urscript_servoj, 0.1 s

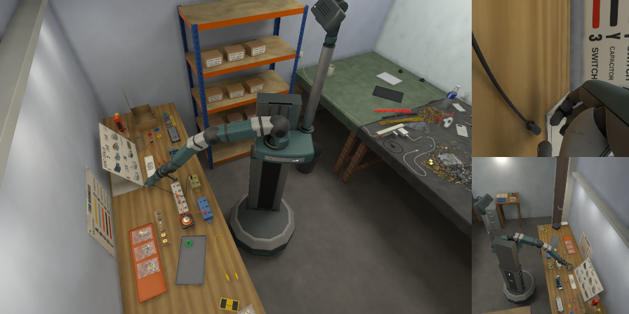R joints 82 92 46 -11 -55, 146 -766 23, -43 -49 -76, 75 -66 0, 14, tips 17 26 106, 17 67 108, 6 43 74. Torso joints 794. Base. Camera 1029 -130 1311, -66 -6 -75, -9 100 0
servoj([1.4339, 1.6043, 0.8018, -0.1864, -0.9664])
rq_move(217)
set_thumb([0.017, 0.026, 0.106])
set_index([0.017, 0.067, 0.108])
set_middle([0.006, 0.043, 0.074])
set_torso([0.794])
set_base([0.000, 0.000, 0.0000])

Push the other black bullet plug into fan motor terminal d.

servoj([1.4308, 1.6551, 0.7477, -0.1845, -0.9643])
set_middle([0.006, 0.043, 0.075])
set_base([0.000, 0.000, -0.0002])
